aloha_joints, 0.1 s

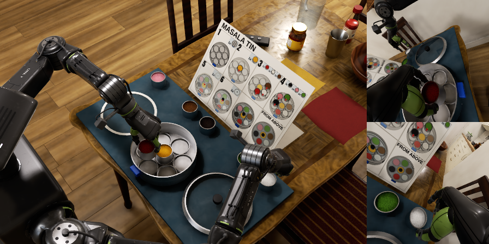R joints 79 48 -67 77 60 -71 32, 635 -328 93, 0 0 -100, 100 -8 0, 45, tips 15 6 125, 15 87 125, 6 43 74, -10 40 66, -22 39 59. L joints 91 30 -82 116 81 -64 24, 395 -27 116, 0 1 -100, -42 91 1, 33, tips 15 -14 125, 15 -79 126, 6 -45 62, -10 -42 56, -22 -42 51. Torso joints 256. Base. Camera 38 -652 1158, 38 48 -79, 77 -63 0
[1.589, 0.527, -1.424, 2.026, 1.405, -1.112, 0.414, 0.35, 0.015, -0.014, 0.125, 0.015, -0.079, 0.126, 0.006, -0.045, 0.062, -0.010, -0.042, 0.056, -0.022, -0.042, 0.051, 1.374, 0.843, -1.161, 1.349, 1.052, -1.232, 0.555, 0.46, 0.015, 0.006, 0.125, 0.015, 0.087, 0.125, 0.006, 0.043, 0.074, -0.010, 0.040, 0.066, -0.022, 0.039, 0.059, 0.256, 0.000, 0.000, 0.000]

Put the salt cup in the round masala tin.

[1.586, 0.502, -1.420, 2.052, 1.401, -1.111, 0.438, 0.19, 0.016, -0.026, 0.123, 0.016, -0.067, 0.124, 0.006, -0.045, 0.062, -0.011, -0.042, 0.056, -0.022, -0.042, 0.050, 1.373, 0.845, -1.161, 1.353, 1.046, -1.229, 0.558, 0.46, 0.015, 0.006, 0.125, 0.015, 0.087, 0.125, 0.006, 0.044, 0.074, -0.010, 0.040, 0.066, -0.021, 0.039, 0.059, 0.256, 0.000, 0.000, 0.000]
